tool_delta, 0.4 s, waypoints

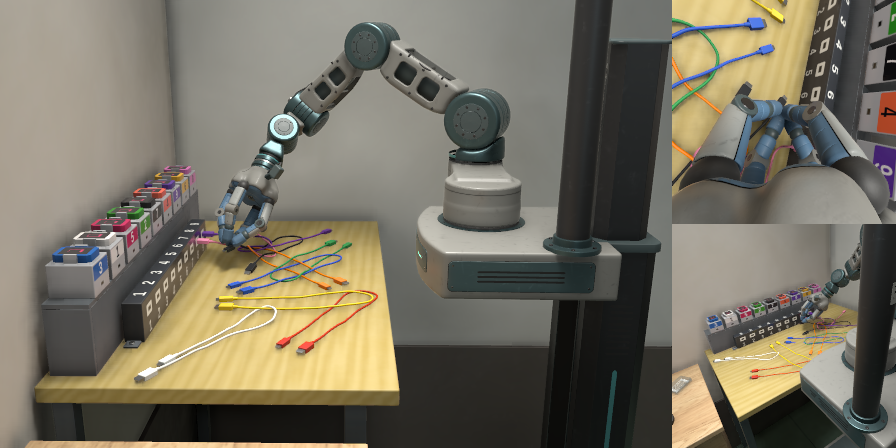R -216 414 1378, -38 71 -59, -90 -13 42, 7, tips 0 -16 158, 8 0 158, 0 10 159, -9 0 159. Base. Camera 479, 0 27 96, 100 0 0

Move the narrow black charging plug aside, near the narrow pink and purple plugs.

R507511485482496519493t500518490i473500481m500470480r528500481 B500500500
